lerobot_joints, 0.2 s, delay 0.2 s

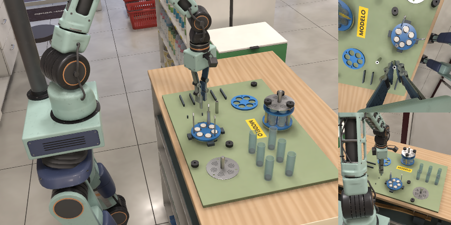R joints -30 27 -23 118 17 38 57, 446 82 108, 0 0 -100, -87 -49 0, 10. Torso joints 439. Base. Camera 148 -1032 832, 13 82 -56, 98 -20 -7
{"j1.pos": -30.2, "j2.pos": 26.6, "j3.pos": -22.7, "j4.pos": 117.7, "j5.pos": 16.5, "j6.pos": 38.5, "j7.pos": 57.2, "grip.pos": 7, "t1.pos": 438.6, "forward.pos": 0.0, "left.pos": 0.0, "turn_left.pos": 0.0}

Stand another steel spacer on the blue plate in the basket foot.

{"j1.pos": -26.5, "j2.pos": 16.0, "j3.pos": -27.3, "j4.pos": 123.4, "j5.pos": 10.9, "j6.pos": 43.0, "j7.pos": 52.7, "grip.pos": 5, "t1.pos": 438.6, "forward.pos": -0.1, "left.pos": 0.1, "turn_left.pos": 0.0}
